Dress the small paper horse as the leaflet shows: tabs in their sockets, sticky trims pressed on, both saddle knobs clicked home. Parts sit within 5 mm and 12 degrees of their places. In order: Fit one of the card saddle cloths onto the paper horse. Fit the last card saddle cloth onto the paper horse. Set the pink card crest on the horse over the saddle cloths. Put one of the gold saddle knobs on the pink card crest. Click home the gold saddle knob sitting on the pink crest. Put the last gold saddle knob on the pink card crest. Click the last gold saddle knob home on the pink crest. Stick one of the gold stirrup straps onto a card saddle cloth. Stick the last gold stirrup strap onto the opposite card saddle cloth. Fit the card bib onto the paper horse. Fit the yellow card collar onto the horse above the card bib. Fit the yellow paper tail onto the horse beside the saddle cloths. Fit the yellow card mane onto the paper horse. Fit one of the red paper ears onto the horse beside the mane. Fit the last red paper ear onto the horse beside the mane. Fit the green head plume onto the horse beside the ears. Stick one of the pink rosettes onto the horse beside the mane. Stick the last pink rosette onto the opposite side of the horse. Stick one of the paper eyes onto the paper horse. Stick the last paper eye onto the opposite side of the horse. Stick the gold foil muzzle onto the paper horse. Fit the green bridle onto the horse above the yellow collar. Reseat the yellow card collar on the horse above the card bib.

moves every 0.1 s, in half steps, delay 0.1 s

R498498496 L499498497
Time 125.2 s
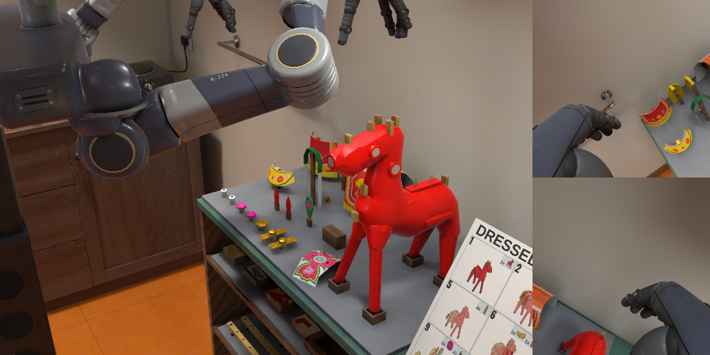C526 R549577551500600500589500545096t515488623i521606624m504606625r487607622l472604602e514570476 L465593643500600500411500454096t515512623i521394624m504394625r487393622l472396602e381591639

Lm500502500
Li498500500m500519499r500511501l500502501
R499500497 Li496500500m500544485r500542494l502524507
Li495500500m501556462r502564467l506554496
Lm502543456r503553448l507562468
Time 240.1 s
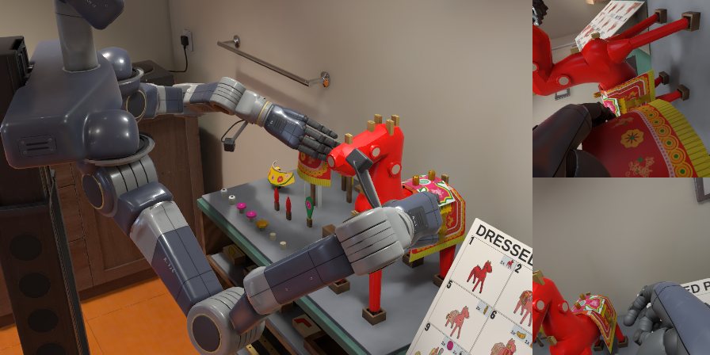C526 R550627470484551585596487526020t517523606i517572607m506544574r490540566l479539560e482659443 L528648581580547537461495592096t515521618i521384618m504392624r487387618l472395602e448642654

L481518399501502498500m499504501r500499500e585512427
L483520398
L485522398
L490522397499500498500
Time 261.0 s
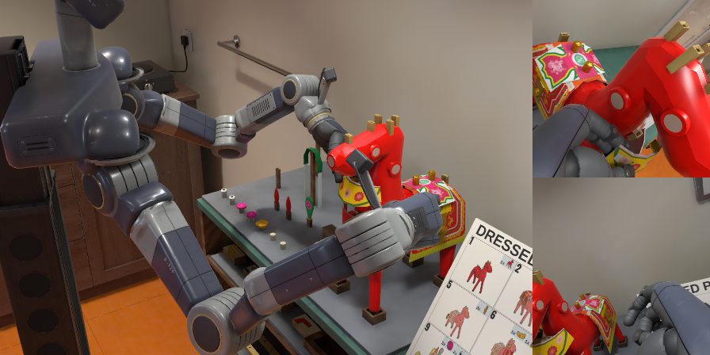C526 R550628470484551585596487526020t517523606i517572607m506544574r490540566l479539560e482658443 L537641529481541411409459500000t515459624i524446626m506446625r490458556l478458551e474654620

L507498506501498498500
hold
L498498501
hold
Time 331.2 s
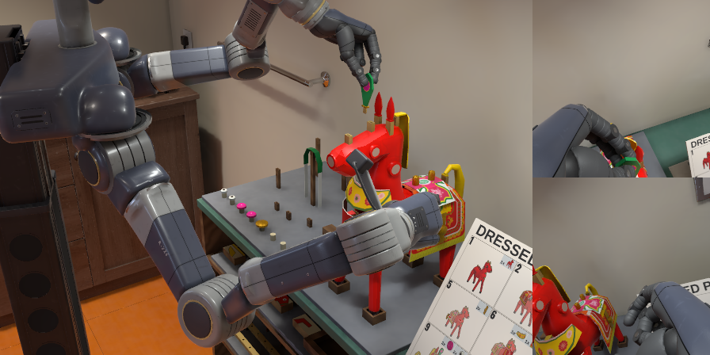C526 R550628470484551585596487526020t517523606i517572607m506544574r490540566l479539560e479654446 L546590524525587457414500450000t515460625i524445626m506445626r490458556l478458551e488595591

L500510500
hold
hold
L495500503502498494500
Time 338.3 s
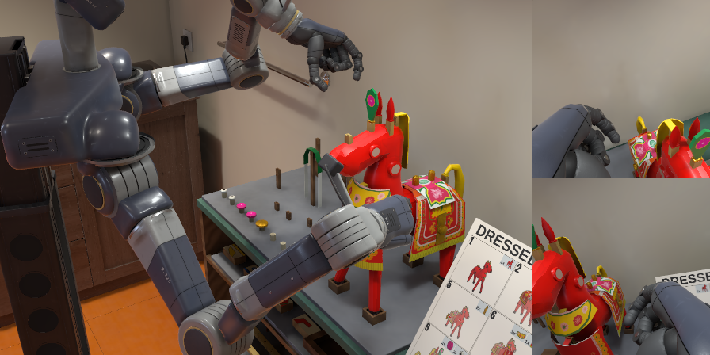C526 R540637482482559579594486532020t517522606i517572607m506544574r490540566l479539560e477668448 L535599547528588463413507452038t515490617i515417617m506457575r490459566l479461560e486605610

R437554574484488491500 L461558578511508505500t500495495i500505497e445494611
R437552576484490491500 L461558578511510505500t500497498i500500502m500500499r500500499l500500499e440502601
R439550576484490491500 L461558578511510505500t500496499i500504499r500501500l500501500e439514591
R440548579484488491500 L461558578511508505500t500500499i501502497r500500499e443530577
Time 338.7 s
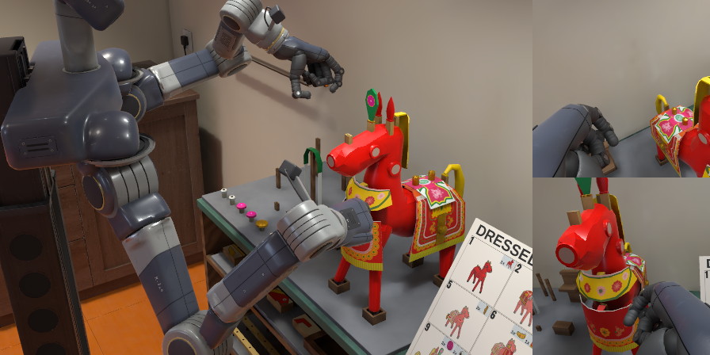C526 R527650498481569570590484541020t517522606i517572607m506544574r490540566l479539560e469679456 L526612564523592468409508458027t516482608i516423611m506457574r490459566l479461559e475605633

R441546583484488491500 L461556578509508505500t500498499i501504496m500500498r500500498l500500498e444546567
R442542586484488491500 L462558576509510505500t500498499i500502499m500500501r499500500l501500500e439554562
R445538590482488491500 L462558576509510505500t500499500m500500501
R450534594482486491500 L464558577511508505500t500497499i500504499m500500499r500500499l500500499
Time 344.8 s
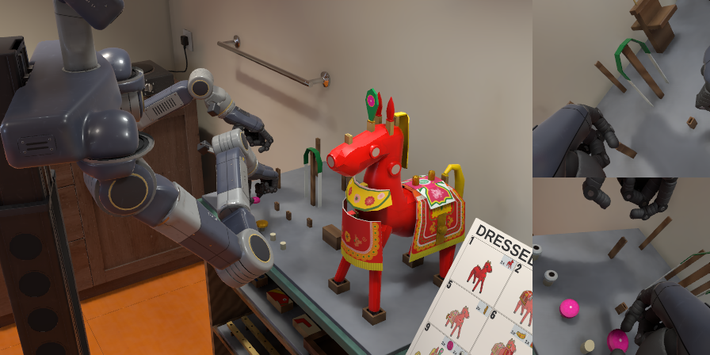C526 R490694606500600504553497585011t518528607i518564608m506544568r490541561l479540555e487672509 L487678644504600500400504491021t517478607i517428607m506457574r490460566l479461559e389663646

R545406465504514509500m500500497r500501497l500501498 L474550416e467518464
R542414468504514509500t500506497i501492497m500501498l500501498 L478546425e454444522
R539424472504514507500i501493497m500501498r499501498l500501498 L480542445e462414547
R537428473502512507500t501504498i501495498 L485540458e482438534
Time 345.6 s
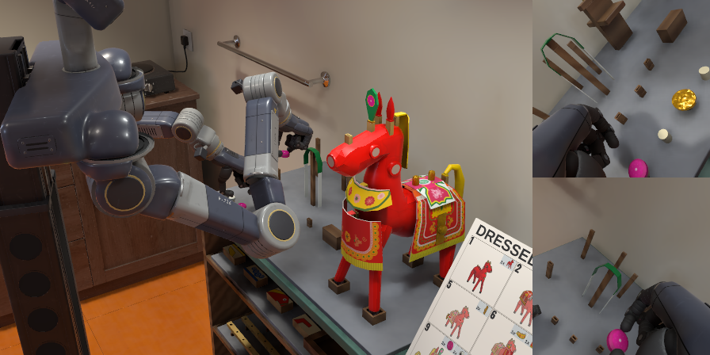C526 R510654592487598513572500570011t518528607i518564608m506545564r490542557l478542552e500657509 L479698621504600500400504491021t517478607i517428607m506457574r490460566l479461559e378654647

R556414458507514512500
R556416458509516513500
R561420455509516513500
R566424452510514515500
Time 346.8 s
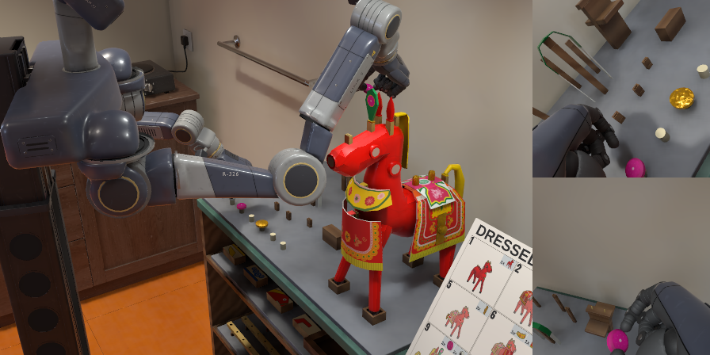C526 R554607560460580545587517546011t517528607i518564609m506545564r490542558l478542552e512624499 L479698620504600500400504491021t517478607i517428607m506457574r490460566l479461559e378653648

R561490417524514524500l501499500e502484451
R553500417525514522500
R544510419527514522500
R533520420527514522500
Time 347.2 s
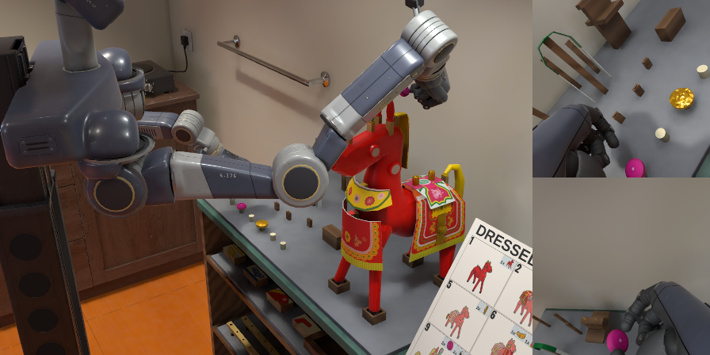C526 R567604543453562563588525541011t517528607i518564609m506545564r490542558l478541553e513620489 L479698620504600500400504491021t517478607i517428607m506457574r490460566l479461559e378653647

R522530423526512524500
R511544426526510524500
R496558432526510524500
R483570437526508524500
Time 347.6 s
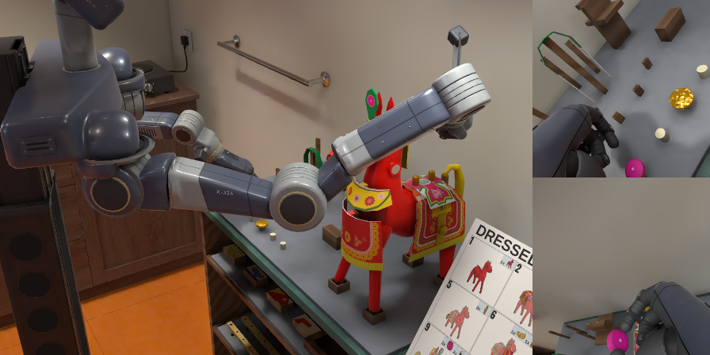C526 R573610527451538578586533539011t517528607i518564609m506545564r490542558l478541553e512627481 L479698620504600500400504491021t517478607i517428607m506457574r490460566l479461559e378653647

R470580444528506525500
R464584452527506522500
R460572474522506519500
R457554496515504515500
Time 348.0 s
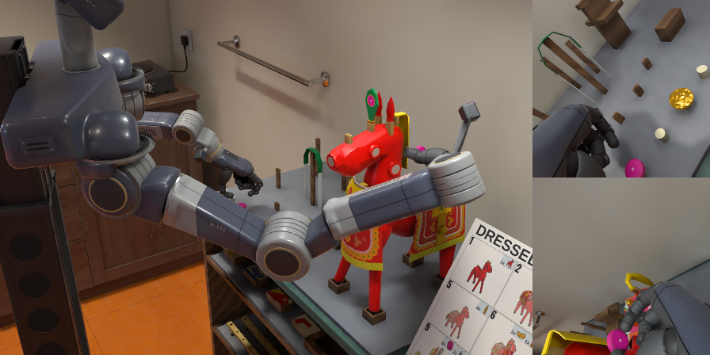C526 R568626515451512587582540541011t517528607i518564609m506545564r490542558l478541553e505649477 L479698620504600500400504491021t517478607i517428607m506457574r490460566l479461559e378653648

R465528515509500507500
R477508523
R489500518
hold
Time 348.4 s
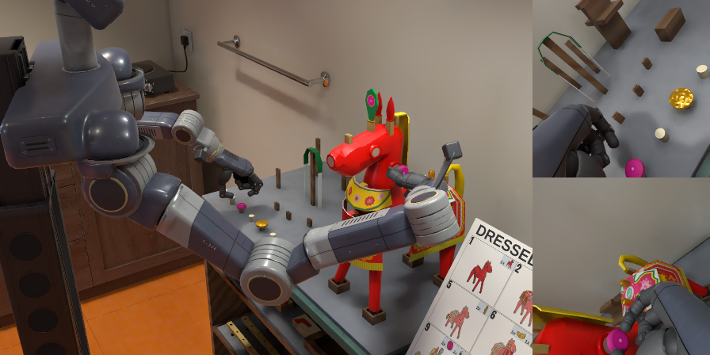C526 R561633517453502588580542542011t517528607i518564609m506545564r490542558l478541553e499661481 L479698620504600500400504491021t517478607i517428607m506457574r490460566l479461559e378653648

hold
hold
hold
hold
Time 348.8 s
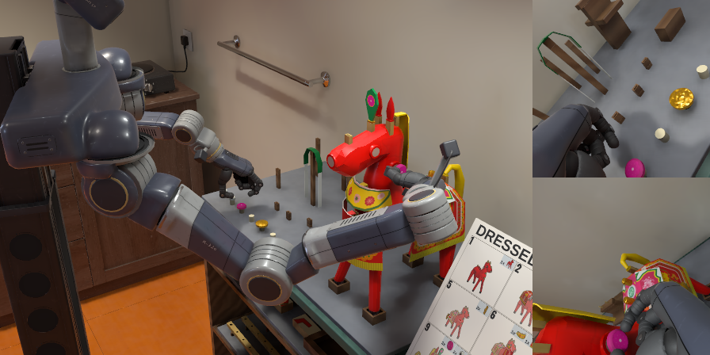C526 R560633518452502588580542543011t517528607i518564609m506545564r490542558l478541553e499661481 L479698620504600500400504491021t517478607i517428607m506457574r490460566l479461559e378653648

R498498501 L498500501
L497500503
L498500501
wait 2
L500510500
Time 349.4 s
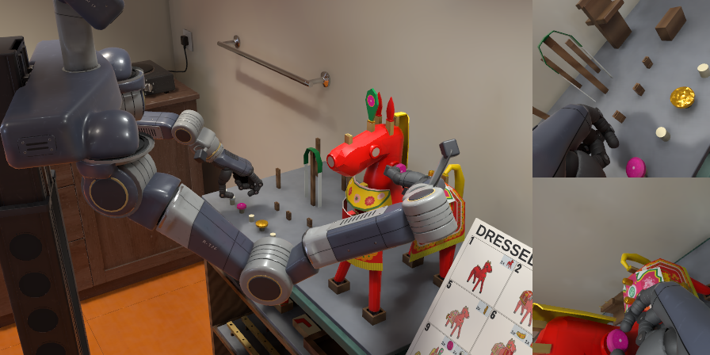C526 R560633518452502588580542543011t517528607i518564609m506545564r490542558l478541553e499661481 L479699621504600500400504491021t517478607i517428607m506457574r490460566l479461559e378653647

L501520498e506496508
L499524498e509488511
L498522499500502500500e508490509
L499520502e505494505
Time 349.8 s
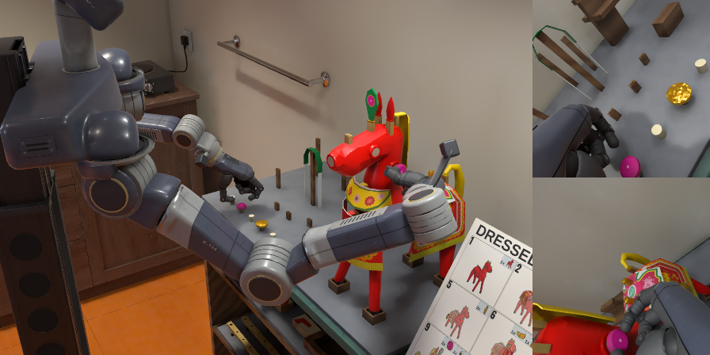C526 R560633518452502588580542543011t517528607i518564609m506545564r490542558l478541553e499661481 L479702620504600500400504491021t517478607i517428607m506457574r490460566l479461559e378652649

L498516499500500500500e507494506
Le507496504
hold
hold
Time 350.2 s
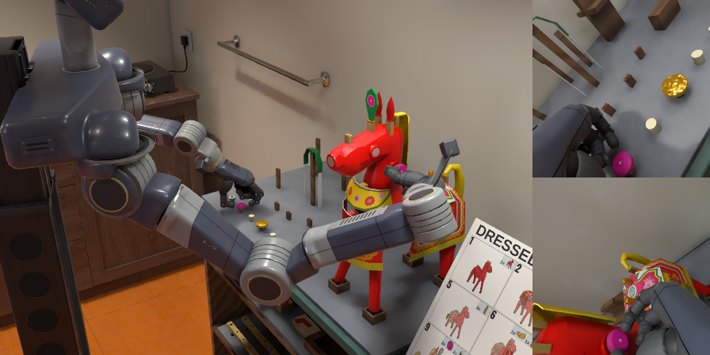C526 R560633518452502588580542543011t517528607i518564609m506545564r490542558l478541553e499661481 L479706621503600500400503492021t517478607i517428607m506457574r490460566l479461559e379650650

Lt500495500i500505500
hold
hold
Lt501498500i501505500
Li501505500
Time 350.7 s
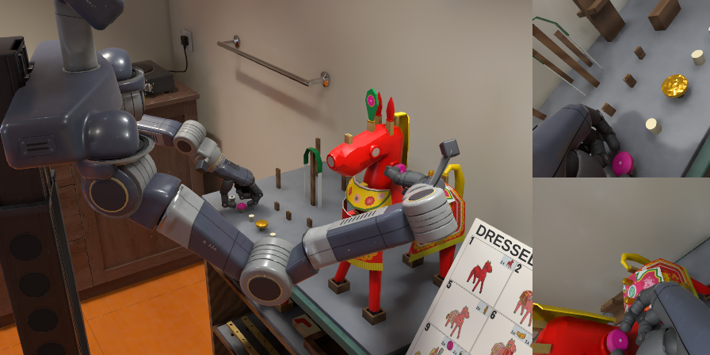C526 R560633518452502588580542543011t517528607i518564609m506545564r490542558l478541553e499661481 L479706621503600500400503492015t517474607i517432608m506457574r490460566l479461559e379650650

Lt501499500i501505500
Lt500497500i500505500
L498500499t500496500i499500500
Lt500499499i500502499
Lt500497498i501504498m500500498r500500499l500499499
L500494500m500500497r500500497l501499498e507490510
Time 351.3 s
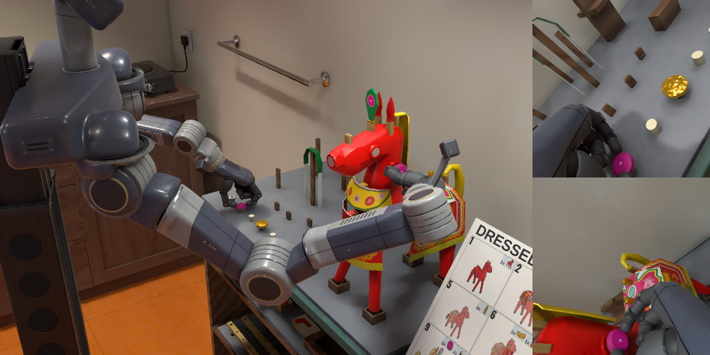C526 R560633518452502588580542543011t517528607i518564609m506545564r490542558l478541553e499661481 L479705620503600500400503492011t517472607i517435608m506457574r490460566l479461559e379650650

L498478499t500496498i501505498m500500497l501500497e512476518
L505464491496498501500i501505498m500500497r500500497l500500498e517480519
L519456478487492501500t500495498i501506498m500500497r500500497l500500498e530498519
L531454465477488500500m500500497l500499498
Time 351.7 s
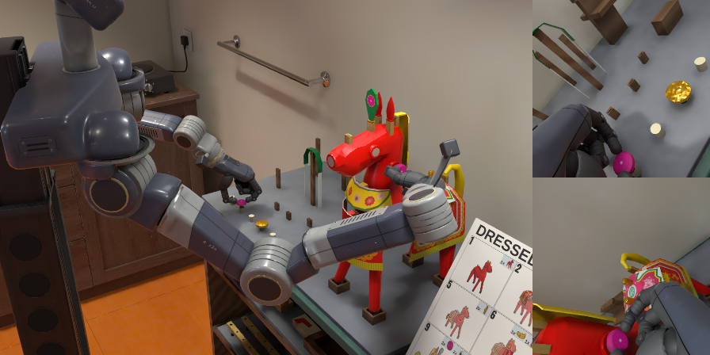C526 R560633518452502588580542543011t517528607i518564609m506545564r490542558l478541553e499661481 L480701620503600499400503491010t518472607i518436608m506457571r490460563l479461557e381647652

L540454455471486500500t500494497i501508497m500500497r500499497l501499498
L545452452469484499500
L545452450467484499500t500492497i501509496m500500497r500499498l500499498
L543454450467484499500
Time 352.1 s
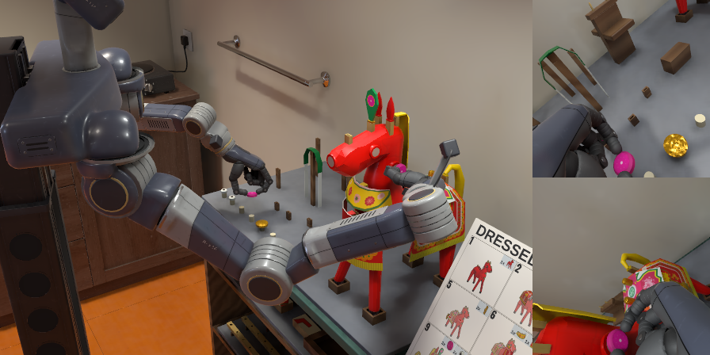C526 R560633518452502588580542543011t517528607i518564609m506545564r490542558l478541553e499661481 L488691610504598479402500480010t517472607i518436608m506457567r490459560l479460554e392652655

L544456448467484499500t501492496i502510495m500500497r500499498l500500498
L544454448467484499500m500499498r500499498l500499498e568522501
L543454450467484499500e567516498
L543456450467484499500e564518493
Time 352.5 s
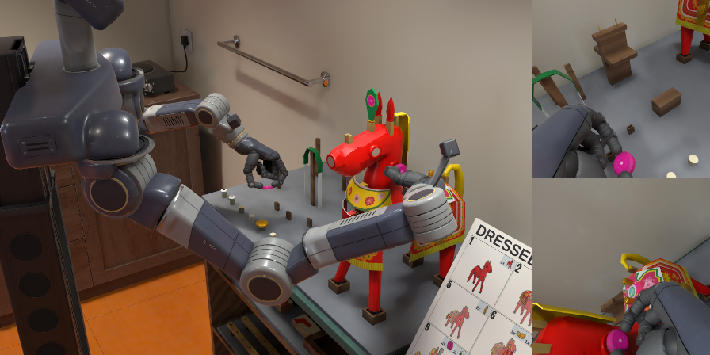C526 R560633518452502588580542543011t517528607i518564609m506545564r490542558l478541553e499661481 L499681598508589456405493469010t518472607i518436608m506456564r490458558l478459552e407657656

L543456450467484499500m500499499r499499499e564518487
L543456450469482499500e565516485
L542456447467482499500e561516482
L542456447468484497500
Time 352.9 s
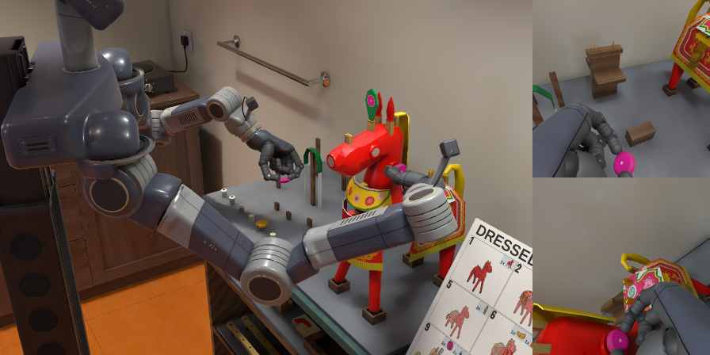C526 R560633518452502588580542543011t517528607i518564609m506545564r490542558l478541553e499661481 L509671586515576437410484460011t518472607i518436608m506455563r490458556l478458551e421661653

L542456447468484497500
L542456447467484499500
L541456449467484499500
L542456447467482499500e558504473
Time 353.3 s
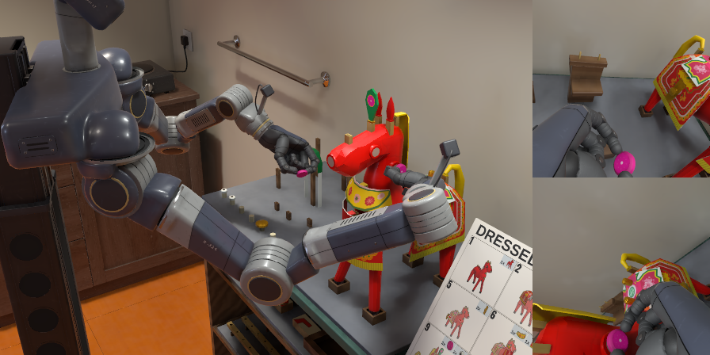C526 R560633518452502588580542543011t517528607i518564609m506545564r490542558l478541553e499661481 L519660574524558422415474454011t518472607i518436608m506455563r489457556l478458551e434664648

L542456447467482499500
L542456447467484499500
L542458447467484499500
L543458446467482499500
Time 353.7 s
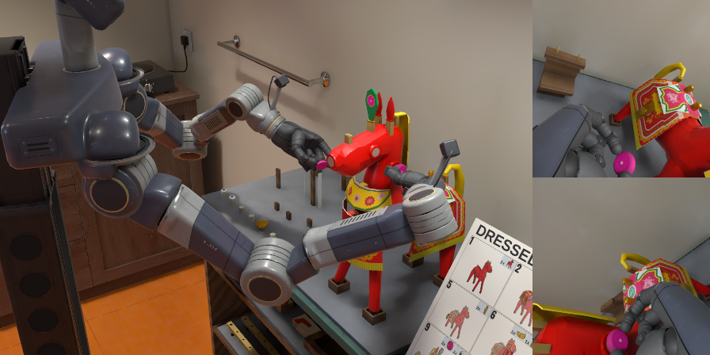C526 R560633518452502588580542543011t517528607i518564609m506545564r490542558l478541553e499661481 L529650562534538414421462452011t518472607i518436608m506455563r489457556l478458551e447665641

L543456446467482499500e552500457
L540456447467484499500e550496456
L540456447467484499500e548498449
L540464447471486498500e544496446
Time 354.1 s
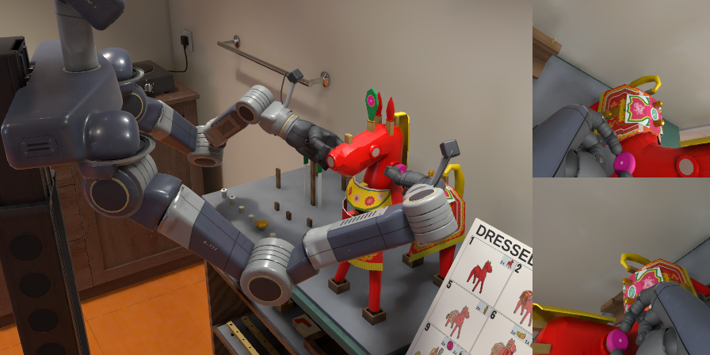C526 R560633518452502588580542543011t517528607i518564609m506545564r490542558l478541553e499661481 L539640550545516412427450453011t518472607i518436608m506455563r489457556l478458551e458666631

L536474446480488498500e541492451
L528484454488492499500
L520492466
L510498480
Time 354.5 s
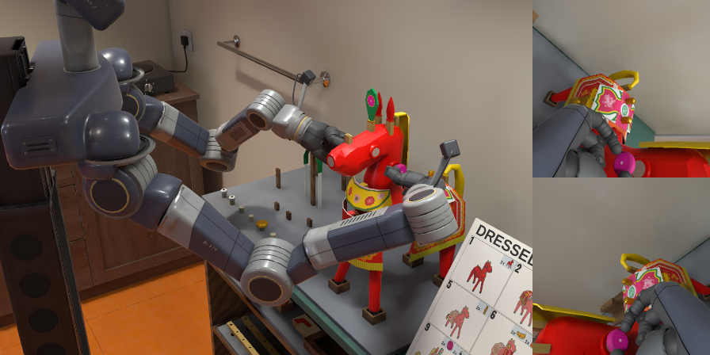C526 R560633518452502588580542543011t517528607i518564609m506545564r490542558l478541553e499661481 L548634538553502415431443456011t518472607i518436608m506455563r489457556l478458551e467664620

L502498492
hold
hold
Rt500504497i500496499
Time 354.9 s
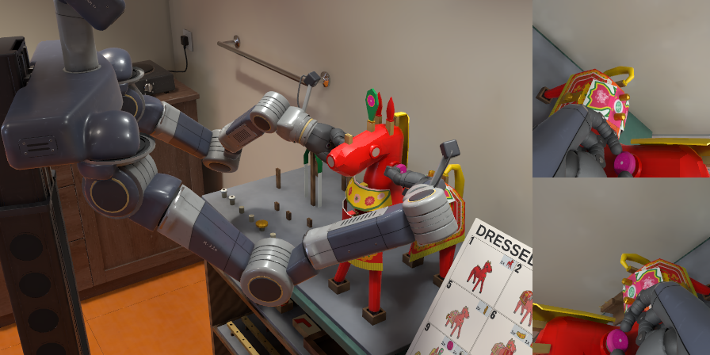C526 R560633518452502588580542543011t517528607i518564609m506545564r490542558l478541553e499661481 L550633536553502415431443456011t518472607i518436608m506455563r489457556l478458551e469663618

hold
L498500501500502500500
R496502505503494503500 L498500501498504499500
R495504509505488505500 L498502501496506499500
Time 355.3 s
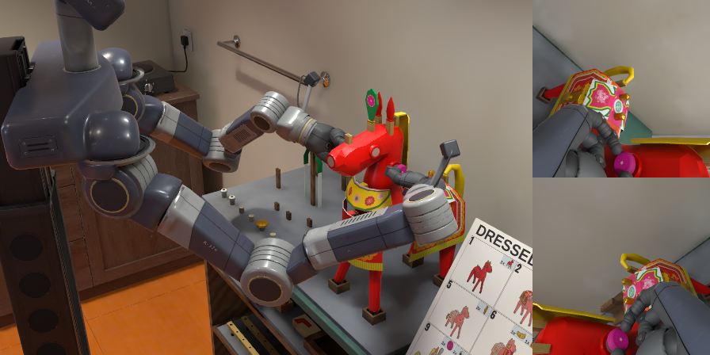C526 R560633518452502588580542543010t517529606i517565610m506545564r490542558l478541553e499661481 L550633536553502415431443456011t518472607i518436608m506455563r489457556l478458551e469663618

R495502511503490503500i501494497 L501502498498506499500
R493500510 L503498497
R493498509 L502498494
R494498507 L500498494
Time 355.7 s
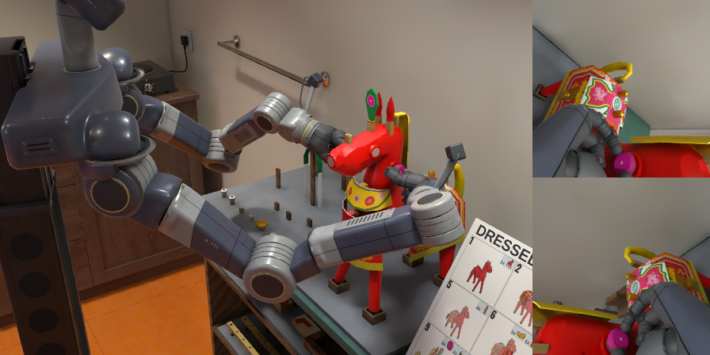C526 R560634519447499585576543549010t517529606i517565610m506545564r490542558l478541553e500660482 L550634535549500413429443459011t518472607i518436608m506455563r489457556l478458551e469664619

R495498505 L499498496
R494498507 L499498496
R493498509i501493497 L499498496
R491498510t500504498i501492496m500500499r500501499l500501499 L500498494
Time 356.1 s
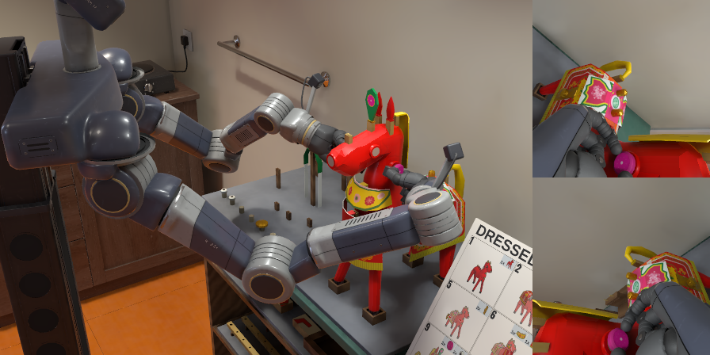C526 R559634520447499585577542548010t517529606i517565609m506545564r490542558l478541553e500661482 L551634534550500413429443459011t518472607i518436608m506455563r489457556l478458551e469663618

Rt500505498i502491496
Rt500506498i502490496r500501498
Rt500507498m500500499l500500499
hold
hold
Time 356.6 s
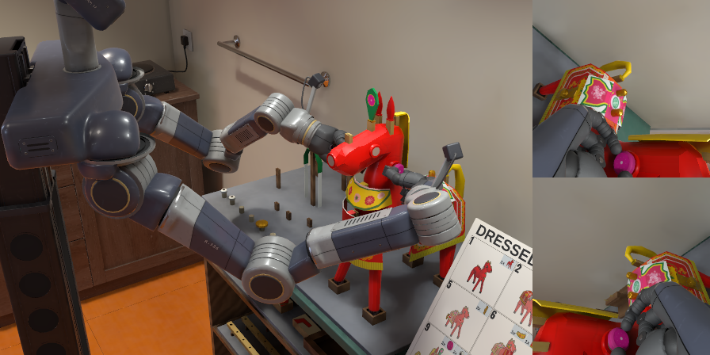C526 R559634520447498585577543548011t518529606i518565608m506545563r490543556l478542551e500661482 L551634534550500413429442459011t518472607i518436608m506455563r489457556l478458551e469663618

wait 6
R494498507t500503499i501494498 L499498496t500496498i501505498
Rt500500499i500499500 L499498498t500500501i500501500
Rt500498500i500502500 Lt500502500i500499500
Rt500497501i500503500 Lt500504501i500497500
Rt499495501i499505500 Lt500505500i500495500
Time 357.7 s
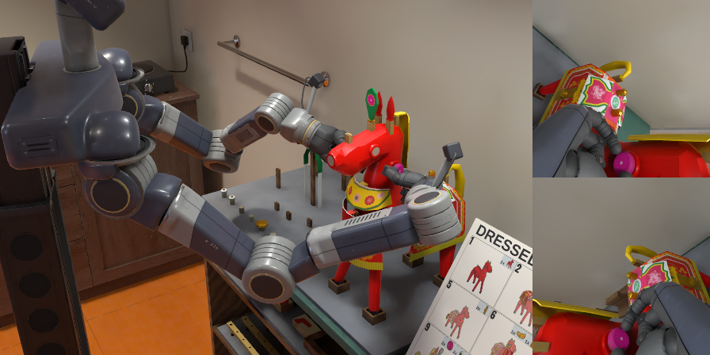C526 R559634520447499585576543548012t518528605i518566608m506545563r490543556l478542551e500661482 L551634534550500413429442459012t518473607i518436608m506455563r489457556l478458551e469663618

R498498499t499493501i499507500m500499503r500499502l500499501 L496498501t499507501i499492500m500501503r500501502l500501501
R506498487i499505500m500500506r500497503l501497503 L490500512t499504499m500501506r500501504l501502505
R513498475t500497500m500500506r500498506l501498505 L484500527l500501503e484506520
R526490468497500497500m500500506r500499504 L473500542m500500506r500501506l501502505e474510532
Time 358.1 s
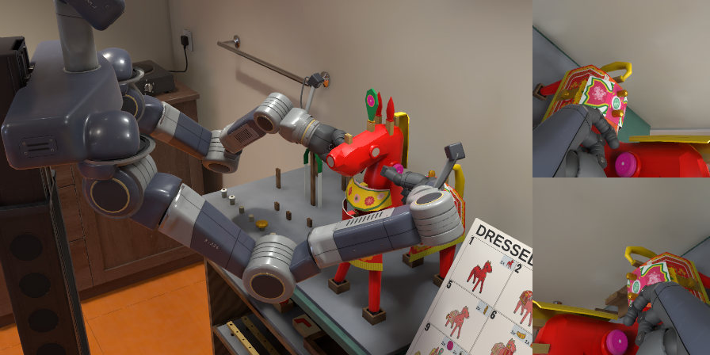C526 R560634519447498585576543549022t517521607i517573608m506544567r490541558l478539553e500660482 L550634535549500413429443459022t517479607i517428608m506456567r490459559l478460554e469664618

R536474469493500494500m500499505 L465502559504502499500m500500505l501501504e463512542
R536444498487498488500i500500499m500499504r500501504l500501503 L458510573515508500500m500501505r500501505e453508555
R532418534479498479500m500500503 L454518582525512499500r500500502l500500502e448500564
R527406560476498474500r500500502l500500502 L450522588532514499500m500500502r500500502e444494567
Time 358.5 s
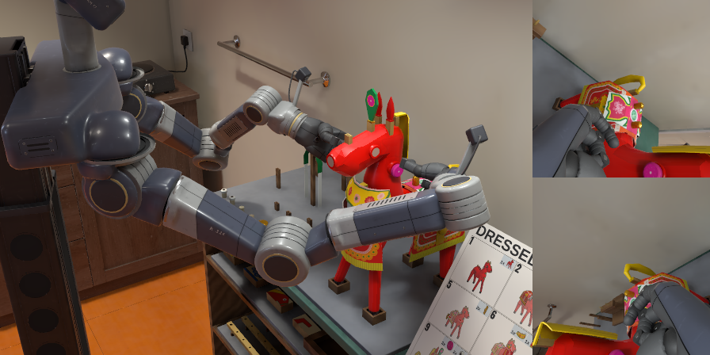C526 R568626515446508584578541547022t517521606i517573608m506543573r490541563l478540557e506648477 L543636549547507412427446458022t517479606i517427608m506457573r490460565l479461558e461666627

R520406568474498474500r500500502l500500501 L450522590534516499500l500500501e440490564
R506416573472498473500r500499501 L450522588533518501500e437486559
R491430574475498472500l501500501 L451524586533518501500e437486555
R476444578475496472500r500499501 L451524586534516499500e434486548
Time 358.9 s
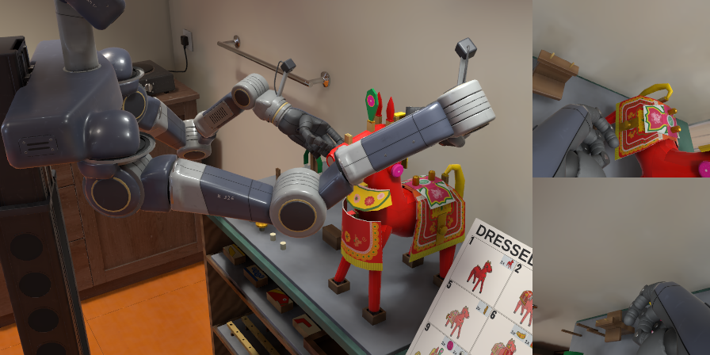C526 R572608530448535578585533541022t517521606i517573607m506544574r490541566l478540559e512628482 L532642568536528411422457455022t517479606i517427608m506456574r490460566l478461560e448664641

R461458580474492474500 L451526586535516500500
R446470580476492474500 L451524586535518500500
R434482579477492473500 L453524586533518501500
R424494578477490473500e497514532 L453524584533516501500e439486524
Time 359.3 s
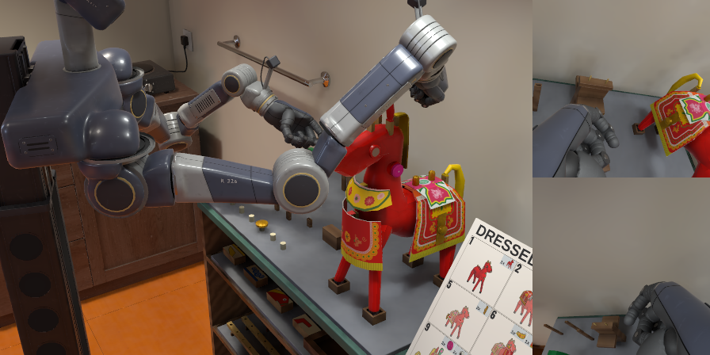C526 R565601545453557568588524541022t517521606i517573607m506544574r490540566l479540559e513622491 L522648585527548416417468455022t517479606i517427608m506456574r490460566l478461560e433662650

R419504575479488473500 L451524584534516499500e438486520
R416520570480488476500 L452524582534516499500e440488514
R413530565482488476500 L452526582534516499500e441488510
R415540559485488479500 L452526582535516500500
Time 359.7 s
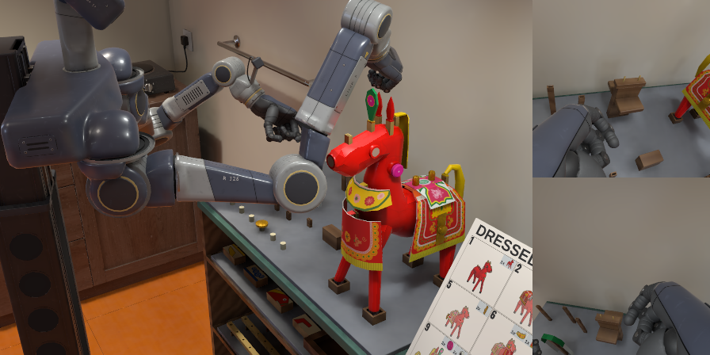C526 R546604564463578551588512545022t517521606i517573607m506544574r490540566l479540559e512627498 L510655607517569430411480459022t517479606i517427608m506456574r490460566l478461560e418660654

R418548556487490480500e493534510 L450526581535516500500
R419554552487488480500e493532502 L450524579533516501500
R422560548488488482500e489534516 L452524580533516501500
R427564552490488485500e485540523 L452526580534516499500
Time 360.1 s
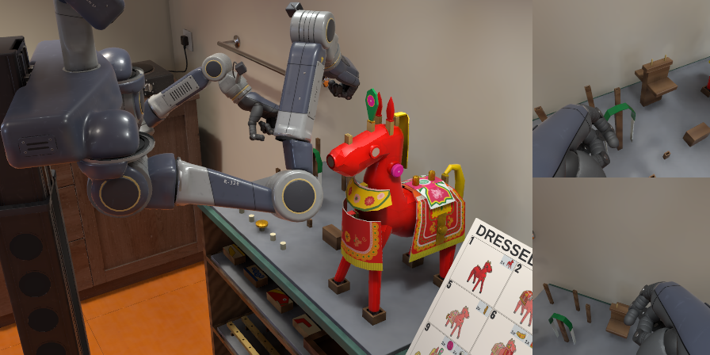C526 R528616576473588539586503552022t517521606i517573607m506544574r490540566l479540559e510635501 L499661626510585448406490466022t517479606i517427608m506456574r490460566l478461560e405658655

R431566553492486485500 L450526581534516499500
R433570552491486487500 L450528581535516502500
R437572553491486487500 L450528579535516502500
R441574554491486487500 L451526578534516499500e455498483
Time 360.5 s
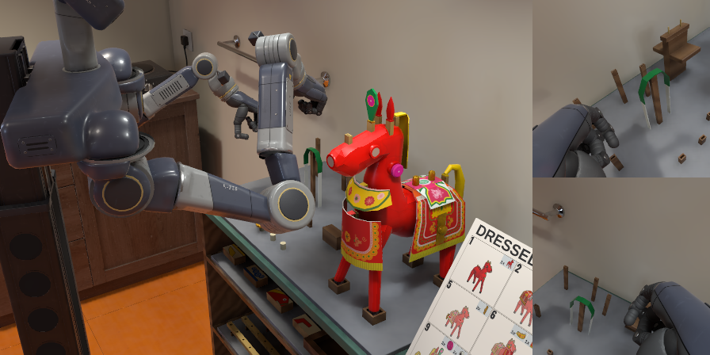C526 R514631588480593530580498560022t517521606i517573607m506544574r490540566l479540559e506644507 L489668646505595470403498476022t517479606i517427608m506456574r490460566l478461560e395659652

R443574554491486489500 L451526578534516499500
R443574554491486489500 L455524570531514501500
R445576555491486489500 L463520558525512499500e491528474
R447578556493486490500 L473514542519510499500e509538476
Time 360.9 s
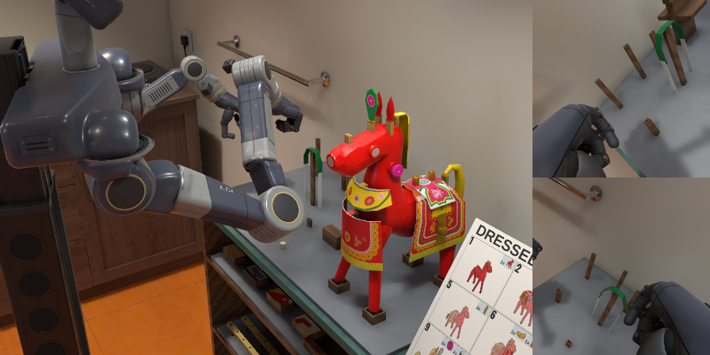C526 R501648600485597521573496568022t517521606i517573607m506544574r490540566l479540559e501651512 L479674663504600492401503487022t517479606i517427608m506456574r490460566l478461560e385659648

R447578556493486490500 L482508526512506501500e513530483
R447576556493486490500 L491502510e509516492
R445576555493486490500 L496500501502500501500
R445578555493486490500
